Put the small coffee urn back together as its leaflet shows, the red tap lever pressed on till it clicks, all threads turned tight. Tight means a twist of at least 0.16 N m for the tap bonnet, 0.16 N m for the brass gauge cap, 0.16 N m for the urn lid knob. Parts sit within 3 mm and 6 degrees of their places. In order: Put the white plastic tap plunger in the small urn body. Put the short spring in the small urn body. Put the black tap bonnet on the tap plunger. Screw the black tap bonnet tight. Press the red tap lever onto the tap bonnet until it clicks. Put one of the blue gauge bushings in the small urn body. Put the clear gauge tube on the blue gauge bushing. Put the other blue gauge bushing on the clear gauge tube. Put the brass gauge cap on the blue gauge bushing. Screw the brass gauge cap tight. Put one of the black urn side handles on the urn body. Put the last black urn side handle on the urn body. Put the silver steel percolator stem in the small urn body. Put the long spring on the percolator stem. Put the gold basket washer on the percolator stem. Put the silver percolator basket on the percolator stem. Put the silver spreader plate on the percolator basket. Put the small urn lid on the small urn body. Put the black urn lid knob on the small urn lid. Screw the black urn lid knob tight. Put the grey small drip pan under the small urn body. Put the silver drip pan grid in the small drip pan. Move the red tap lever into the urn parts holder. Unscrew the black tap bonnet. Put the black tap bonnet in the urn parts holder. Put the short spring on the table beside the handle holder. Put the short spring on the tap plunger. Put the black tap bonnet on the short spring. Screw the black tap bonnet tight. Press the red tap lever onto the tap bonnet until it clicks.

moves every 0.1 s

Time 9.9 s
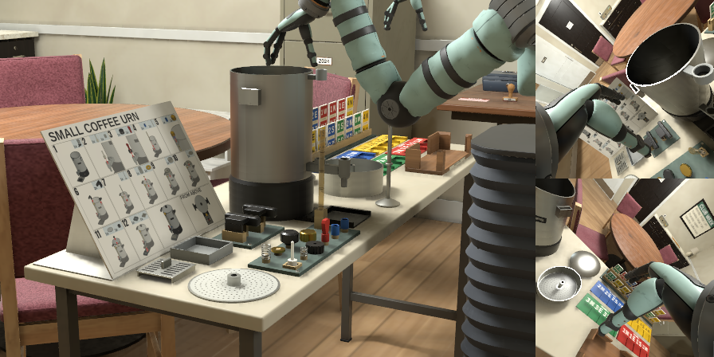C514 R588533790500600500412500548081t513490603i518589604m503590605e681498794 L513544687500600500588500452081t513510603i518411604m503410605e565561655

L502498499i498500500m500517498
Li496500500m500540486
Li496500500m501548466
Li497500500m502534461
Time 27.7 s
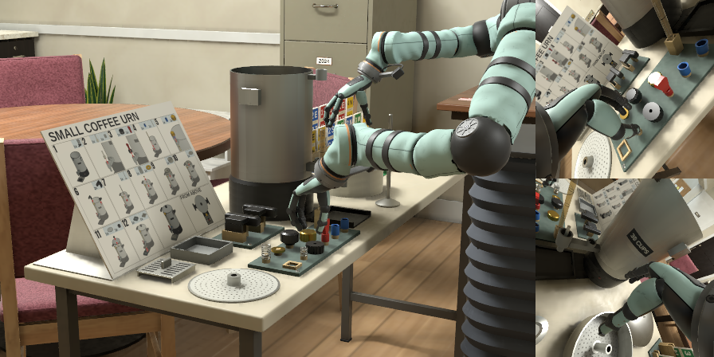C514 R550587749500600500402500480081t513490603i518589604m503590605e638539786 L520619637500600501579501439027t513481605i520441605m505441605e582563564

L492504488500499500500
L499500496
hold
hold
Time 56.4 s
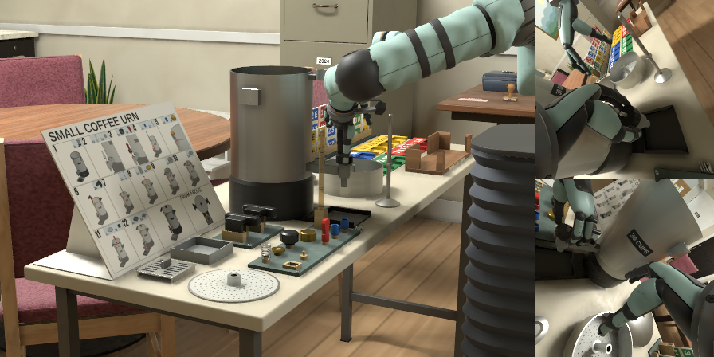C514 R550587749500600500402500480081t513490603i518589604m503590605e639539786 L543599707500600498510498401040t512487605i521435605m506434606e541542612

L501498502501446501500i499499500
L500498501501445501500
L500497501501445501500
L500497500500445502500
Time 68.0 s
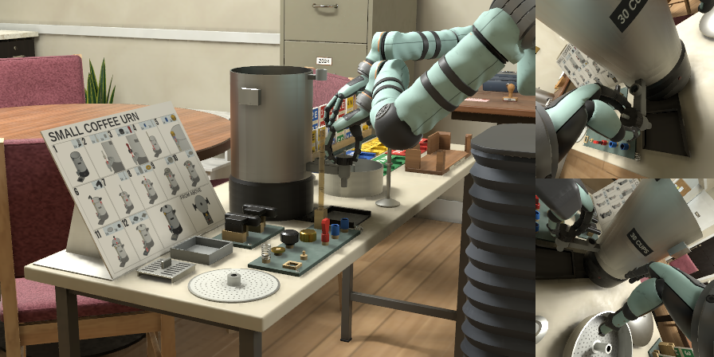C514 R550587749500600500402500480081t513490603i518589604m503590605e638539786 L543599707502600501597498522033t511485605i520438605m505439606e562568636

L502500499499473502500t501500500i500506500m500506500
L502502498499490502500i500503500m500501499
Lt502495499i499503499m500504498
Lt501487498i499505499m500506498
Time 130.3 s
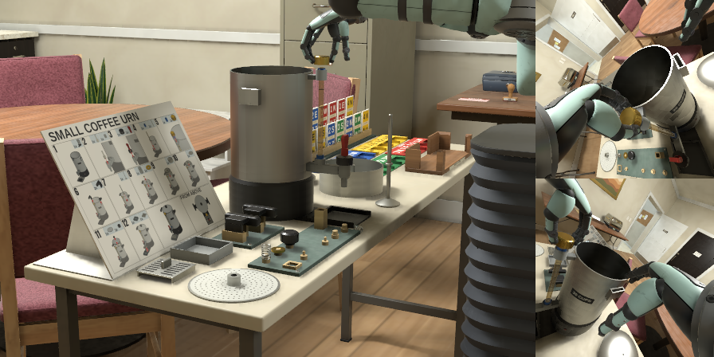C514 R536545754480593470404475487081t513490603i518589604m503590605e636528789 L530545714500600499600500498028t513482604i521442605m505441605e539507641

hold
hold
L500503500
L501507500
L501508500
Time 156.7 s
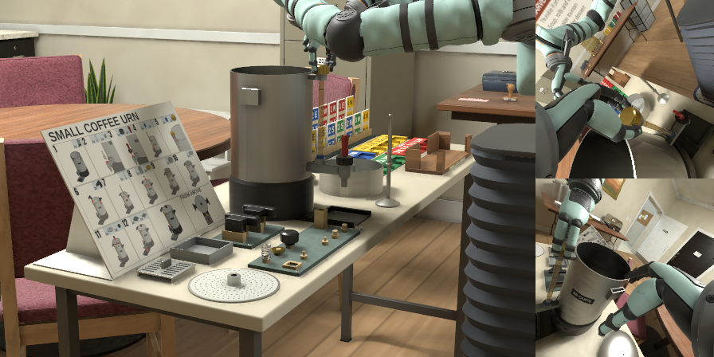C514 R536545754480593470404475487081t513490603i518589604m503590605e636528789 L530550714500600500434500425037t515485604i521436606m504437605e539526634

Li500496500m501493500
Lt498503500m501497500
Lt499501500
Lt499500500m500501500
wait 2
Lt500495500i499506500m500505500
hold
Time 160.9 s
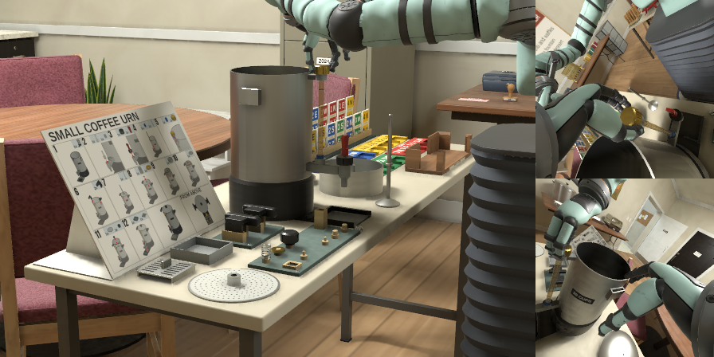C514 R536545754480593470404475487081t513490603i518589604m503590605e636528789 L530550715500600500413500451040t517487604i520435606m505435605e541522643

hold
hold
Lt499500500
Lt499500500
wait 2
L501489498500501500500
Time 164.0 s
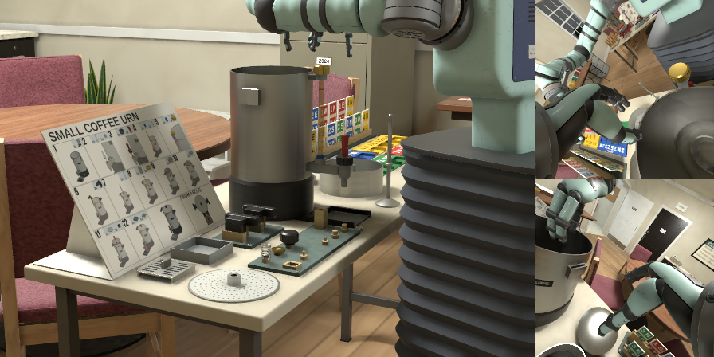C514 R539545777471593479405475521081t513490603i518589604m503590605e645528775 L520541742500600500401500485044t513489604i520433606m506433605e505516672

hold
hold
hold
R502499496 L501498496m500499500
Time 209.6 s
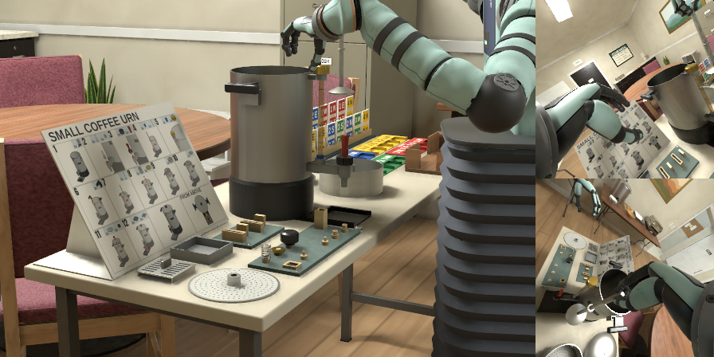C514 R542510732500600500411500454003t513532605i520548605m506546605e596480809 L516538647485584552565548441044t513489605i520433606m505433605e589548572

R488447502501513501500
R482450499501511501500
R475456496500509500500
R464469494500506500500
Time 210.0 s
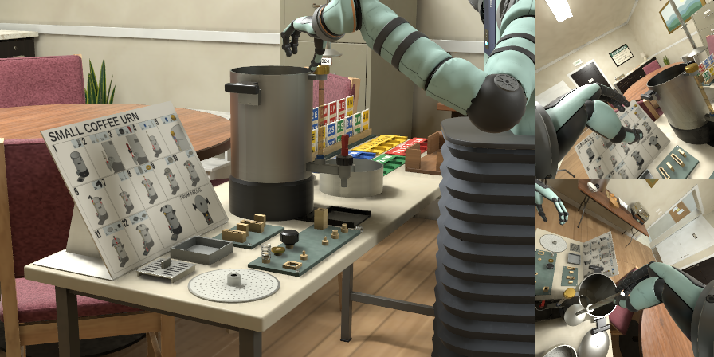C514 R532489731501600500405501469002t513532605i520548605m506546605e592470800 L516538647485584552565548441044t513489605i520433606m505433605e589548572

R455483492
R450497494
R450509498500500502500
R458522501
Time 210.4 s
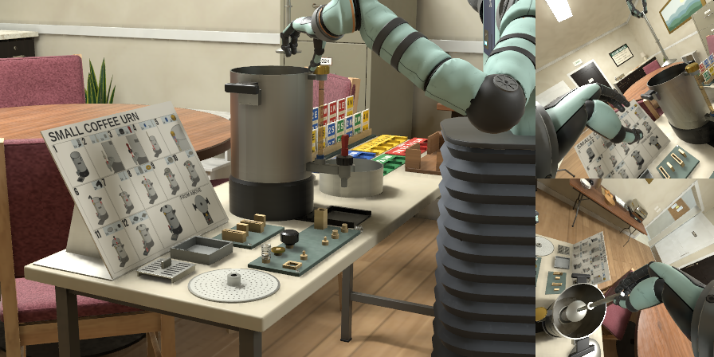C514 R510490729501600500405501470003t513532605i520548605m506546605e580471788 L516538646485584552565548441044t513489605i520433606m505433605e589548572

R470533502
R485543502
R497551502
R501553502
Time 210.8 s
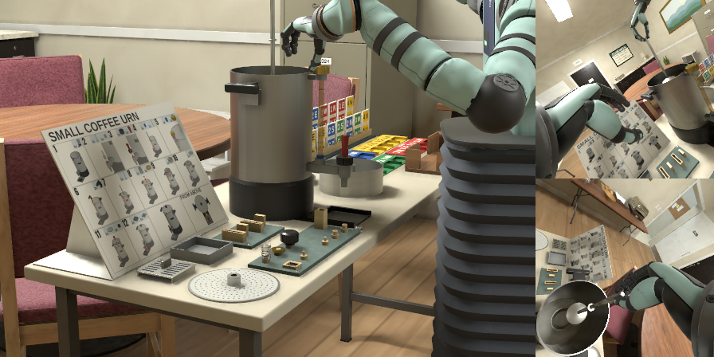C514 R503510729500600500405500470003t513532605i520548605m506546605e575481789 L516538646485584552565548441044t513489605i520433606m505433605e589548572

R502553502
R501553501e497523509
R501552500
R502551500
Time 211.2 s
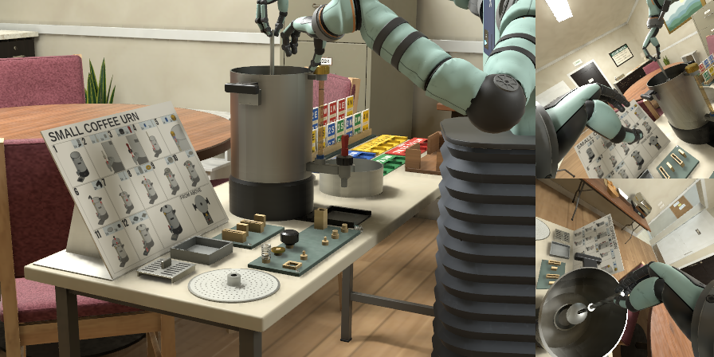C514 R503534729500600500405500470003t513532605i520548605m506546605e574492794 L516538646485584552565548441044t513489605i520433606m505433605e589548572

R502549501
R502540501
R502528501
R502514501i499496498
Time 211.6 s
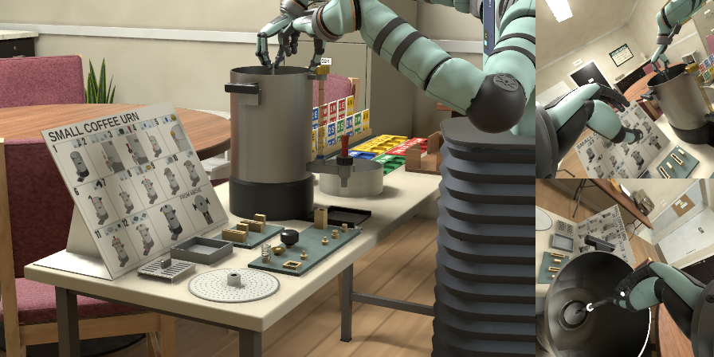C514 R503551730500600500405500469003t513532605i520548605m506546605e572501795 L516538647485584552565548441044t513489605i520433606m505433605e589548572

hold
hold
R501498501
hold
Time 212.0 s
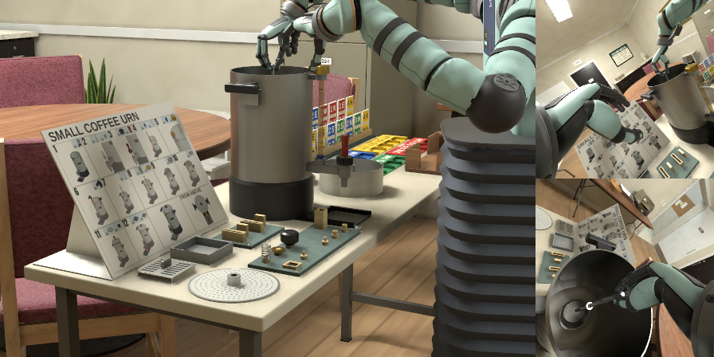C514 R503551730500600500405500469002t513532605i520547605m506546605e572502795 L516538646485584552565548441044t513489605i520433606m505433605e589548572

hold
R501498501
hold
R501498501
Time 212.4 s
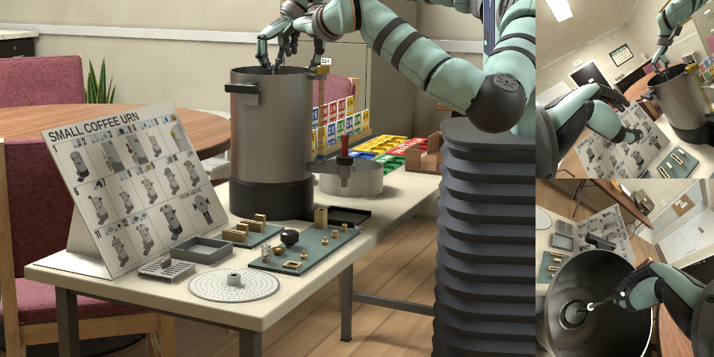C514 R503551730500600500405500469002t513532605i520547605m506546605e572502795 L516538646485584552565548441044t513489605i520433606m505433605e589548572

hold
hold
R502504500502500501500
R502510499504500502500
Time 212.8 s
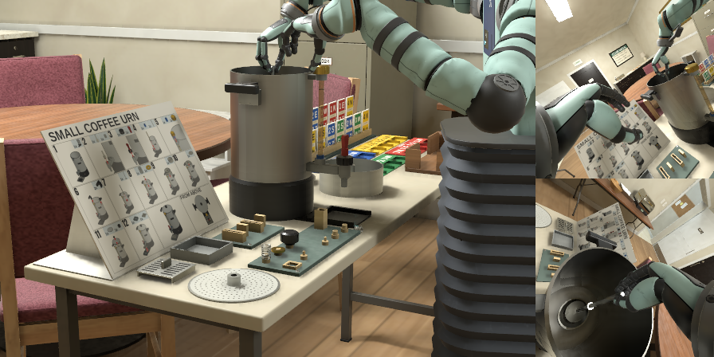C514 R503553730499600502405500469002t513532605i520547605m506546605e572502795 L516538646485584552565548441044t513489605i520433606m505433605e589548572

R501511499503500501500
R501508500
R501507501
R502506501
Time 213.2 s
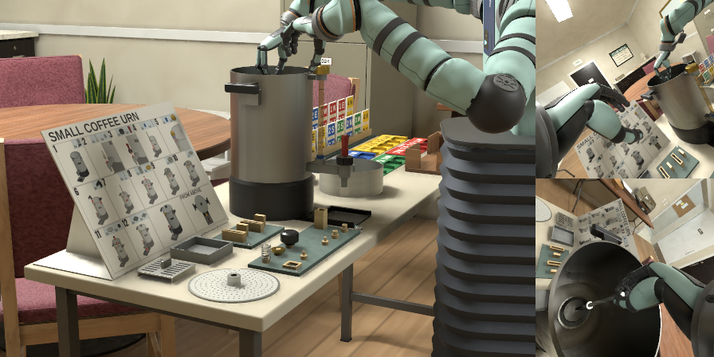C514 R503557729499600504405500469002t513532605i520547605m506546605e571505794 L516538646485584552565548441044t513489605i520433606m505433605e589548572

R502503501
hold
hold
hold
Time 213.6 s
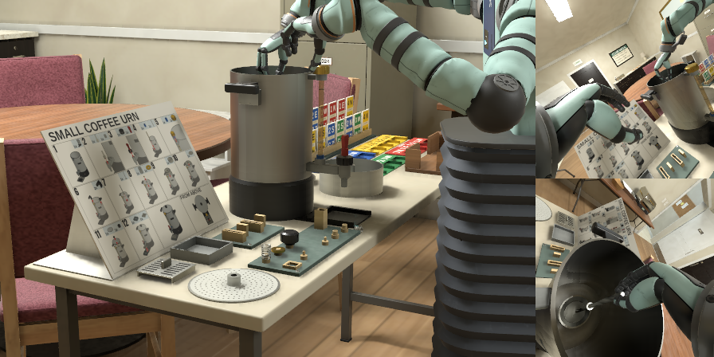C514 R503558729499600504405500469002t513532605i520547605m506546605e571505794 L516538646485584552565548441044t513489605i520433606m505433605e589548572

Rt500503499i500498499m500498499
Rt500501500i500499500m500499500
Rt500499500i500501500m500501500
Rt500498500i500502500m500502500
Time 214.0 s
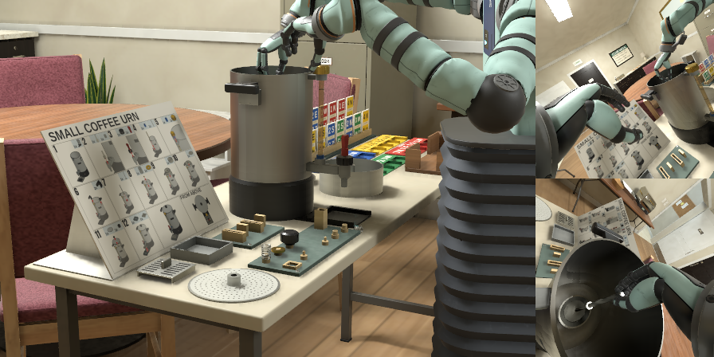C514 R503558729499600504405500469005t513530605i520548605m506547606e571505794 L516538646485584552565548441044t513489605i520433606m505433605e589548572

Rt500498500i500503500m500503500
Rt500497500i500503500m500503500
Rt500492500i500509500m500509500
Rt500491499m500510499
Rt500493500
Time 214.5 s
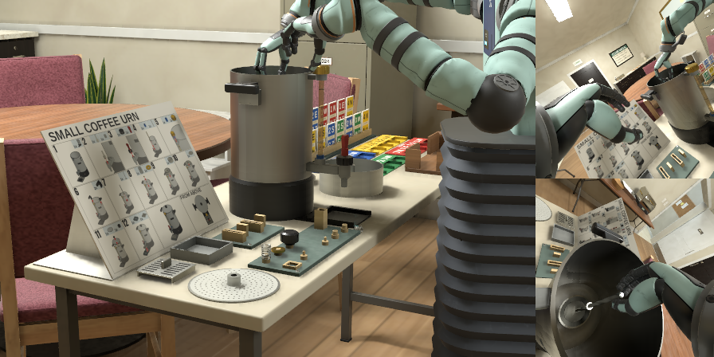C514 R503558729499600504405500469019t513524605i521556605m506555605e571505794 L516538646485584552565548441044t513489605i520433606m505433605e589548572

hold
hold
hold
R501493501 L500505499499500500500t500495500i500505500m500505500
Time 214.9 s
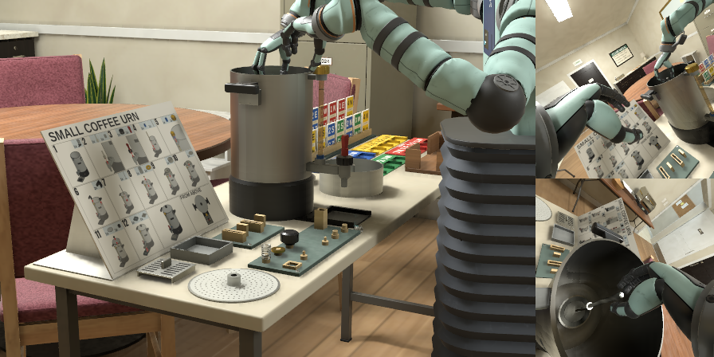C514 R503558729499600504405500469026t513520605i521558605m506559605e571505794 L516538646485584552565548441044t513489605i520433606m505433605e589548572

R501481501 L497518497496499499500
R502475510497501502500 L495531495493498498500t500495500i500505500m500505500
R502478526492503504500 L493541492491497497500t500495499i500503499
R503483540489504505500 L492546492490497496500t501485497i499508498m500507498
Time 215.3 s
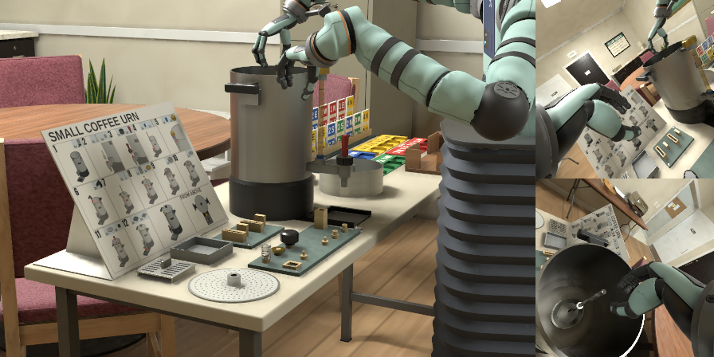C514 R503549736494600497404494473026t513520605i521558605m506559605e576502799 L513555643487590542569539439032t513483604i520439605m505438605e590551573

R503487547487505506500 L491548493490497496500t500498500i500502500m500502500e501515508
R503489548486505507500 L491548492490497497500t500503501i500498501m500499501e500516510
R503490547486505507500 L491548491490497497500i501496501m500497501e499514510
R502491541488504506500 L491549490490497497500m500498500e498513511
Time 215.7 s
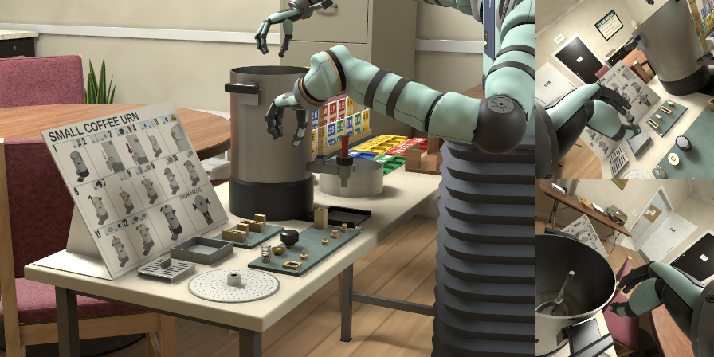C514 R504544757483596477404479483026t513520605i521558605m506559605e591505814 L508577639491595528573526437031t513482605i520439606m505439605e591557577

R502493531491503504500 L491549490490497497500e496513512
R502495519494502502500 L490549490489497496500e495512513
R501497507497501501500 L490549490489497496500e494512515
R500498501 L490548490490497497500e493513516
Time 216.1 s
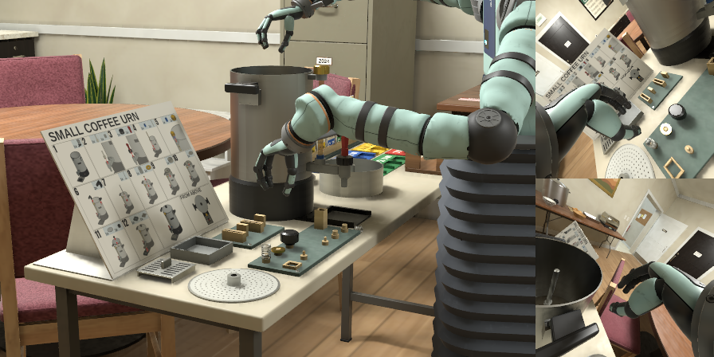C514 R504543764480593470404475487026t513520605i521558605m506559605e599505818 L504600634496599513577511437032t513483605i520438605m505439605e589563582

L490548490490497497500
L492542491491497498500
L494531494492497498500
L497519496495498499500
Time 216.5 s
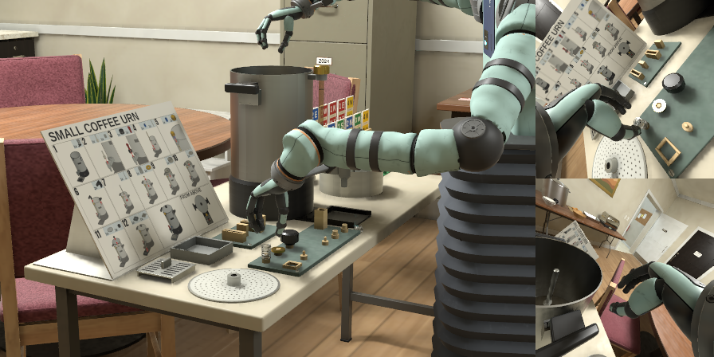C514 R504543764480593470404475487026t513520605i521558605m506559605e599505818 L500618630500600501579500439032t513483605i520438605m505439605e586567589

L499506498
hold
hold
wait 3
R501499499
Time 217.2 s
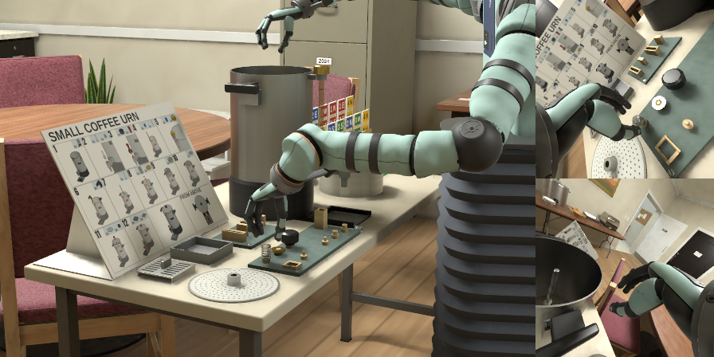C514 R504543764480593470404475487026t513520605i521558605m506559605e599505818 L500619630500600500580500439032t513483605i520438605m505439605e586568590

hold
R502499499
hold
hold
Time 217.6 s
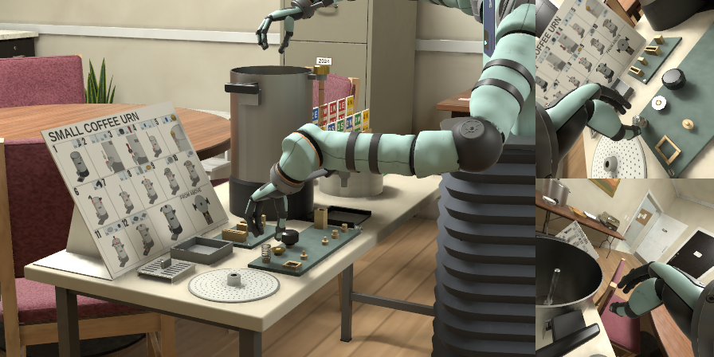C514 R504543763480593470404475487026t513520605i521558605m506559605e598505818 L500619630500600500580500439032t513483605i520438605m505439605e586568590

L500506501
L500513502
L500514501
L501512500
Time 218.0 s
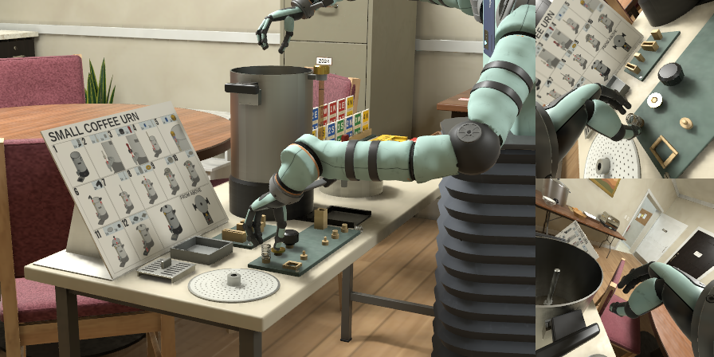C514 R504543763480593470404475487026t513520605i521558605m506559605e598505818 L500624630500600500579500439032t513483605i520438605m505439605e586569592

L501507500
hold
hold
Lt500496500i500503500m500503500
Lt500493500i500506500m500505500
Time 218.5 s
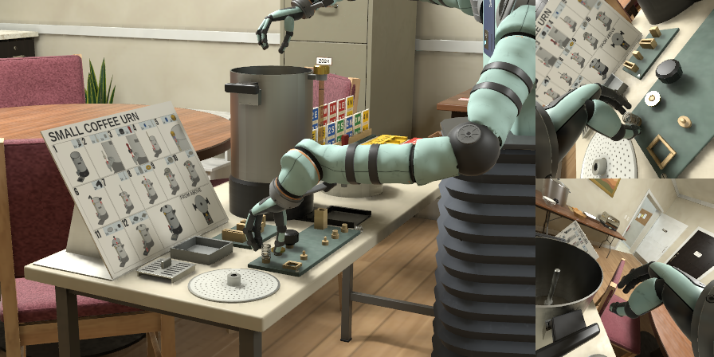C514 R504543763480593470404475487026t513520605i521558605m506559605e598505818 L500626630500600500580500439029t513482605i520440605m505440605e586570593

hold
Lt500494500i500506500m500505500
Lt500495500i500506500m500505500
Lt500495500i500506500m500505500
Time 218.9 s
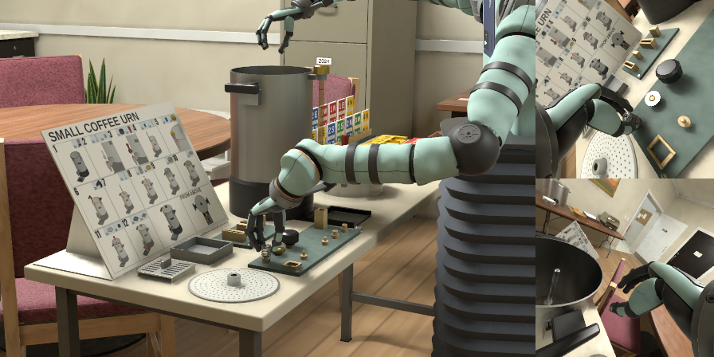C514 R504543763480593470404475487026t513520605i521558605m506559605e598505818 L500626630500600500580500439015t513474605i520447606m505446605e586570592

Lt500495500i500506500m500505500
Lt500499500m500500499
Lt500495498i499502499m500502499
Lt500491497i499502498m500503498
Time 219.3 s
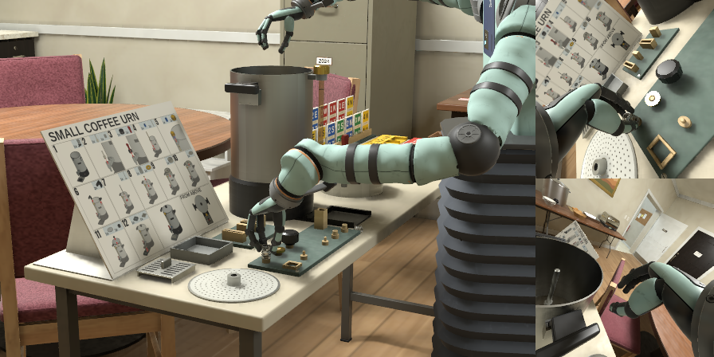C514 R504543763480593470404475487026t513520605i521558605m506559605e598505818 L500626630500600500580500439013t513474605i520450606m505447605e586570592

Lt500492498m500503499
Lt500495498
hold
hold
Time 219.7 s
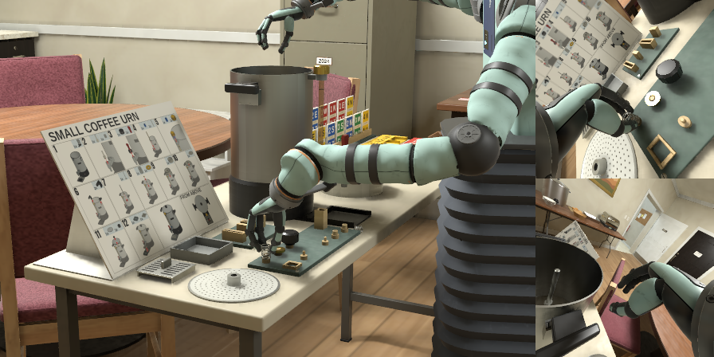C514 R504543763480593470404475487026t513520605i521558605m506559605e598505818 L500626630500600500580500439012t513473604i520449605m505447605e586570592

L501484501t500495499i500502500
L502470505
L502462516
R501498500 L502458528t501494498
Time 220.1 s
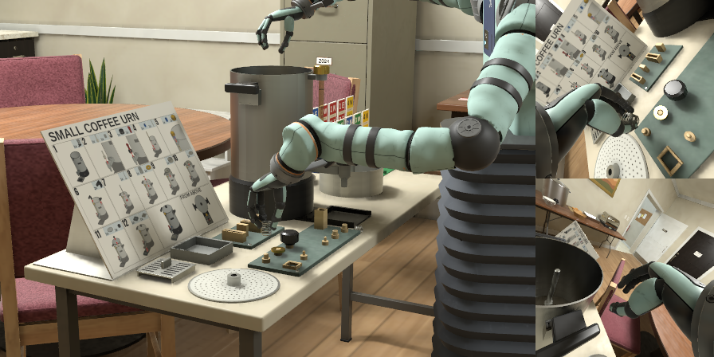C514 R504543763480593470404475487026t513520605i521558605m506559605e598505818 L500613635500600500580500439012t513473604i521449605m505447605e585567590

L503457535t501493498i499503499
L503457536m500504499e483494509
L503457536
L503457537
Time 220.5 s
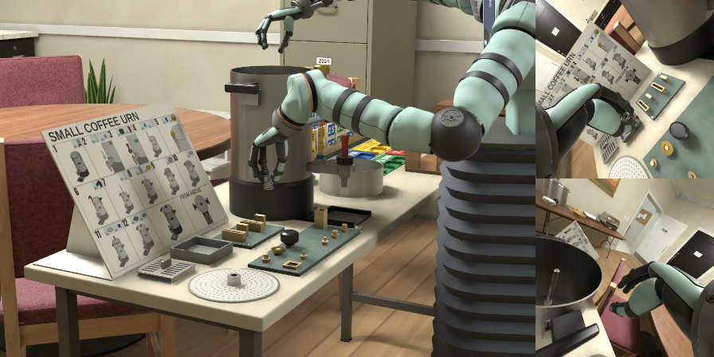C514 R504543763480593470404475487026t513520605i521558605m506559605e598505818 L501594651500600500580500440012t513473604i520450605m505447605e578564592

L503458537
L503457536
L504457536
L503457536
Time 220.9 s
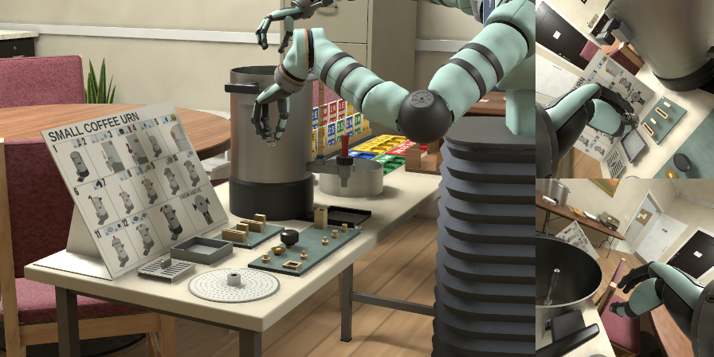C514 R504543763480593470404475487026t513520605i521558605m506559605e598505818 L502576668500600500580500439012t513473604i520450605m505447605e567558599

L503457536
L504458536e473480527
L504458537e474479530
L503459538e475475532
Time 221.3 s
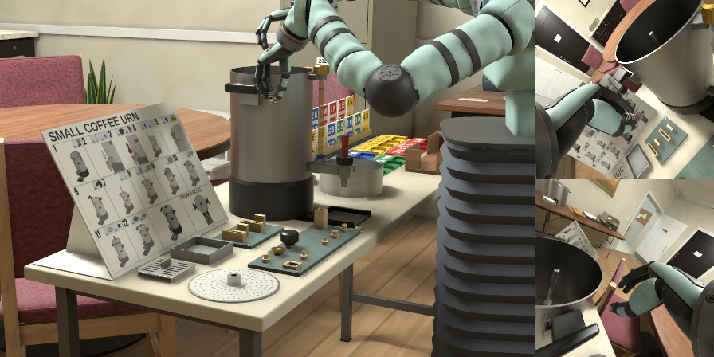C514 R504543763480593470404475487026t513520605i521558605m506559605e598505818 L503557685500600500580500439012t513473604i520450605m505447605e554548610

L502463541e478474535
L503467544e481475539
L502471546e485477542
L501476549
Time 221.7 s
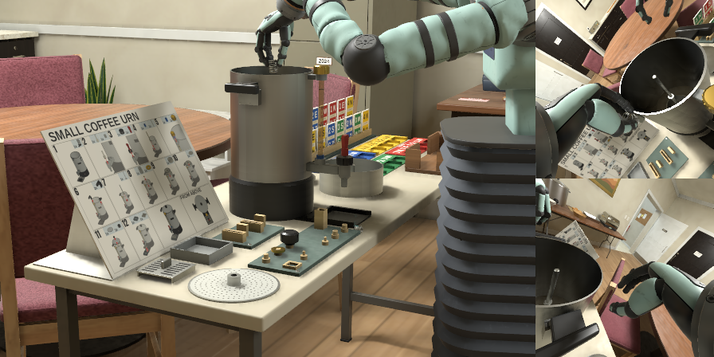C514 R504543763480593470404475487026t513520605i521558605m506559605e598505818 L504544705500600500579499439012t513473604i520450605m505447605e546537627

L501483551
L501489551
L500500544
L500511534
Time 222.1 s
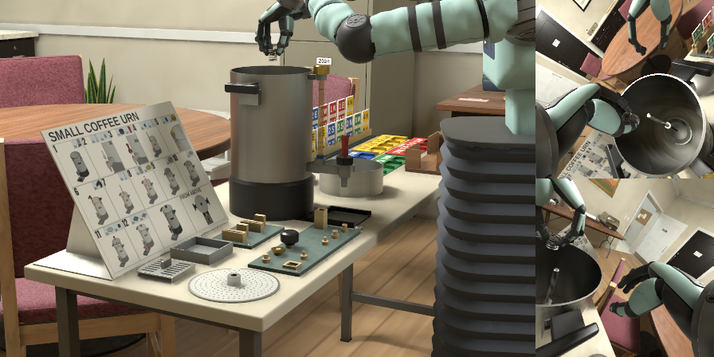C514 R504543764480593470404475487026t513520605i521558605m506559605e598505818 L504542727501600499579499439012t513473604i520450605m505447605e544529647

L500519518
L501523504
L501515498
hold
